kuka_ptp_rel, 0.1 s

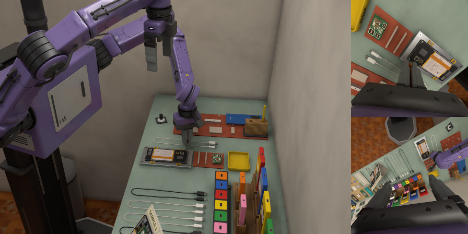R joints 143 -2 76 58 93 134 -168, 419 60 493, 0 0 -100, 0 100 0, 94. L joints 123 53 37 118 -64 -70 -156, 433 248 72, 0 0 -100, -76 -65 0, 7. Torso joints 749. Base. Camera 837 -819 955, -32 76 -56, 92 39 0

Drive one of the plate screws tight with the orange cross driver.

L: PTP_REL {A1 0.25, A2 0.08, A3 0.00, A4 0.12, A5 0.20, A6 -0.20, A7 0.03}
L: GRIP(0.0)
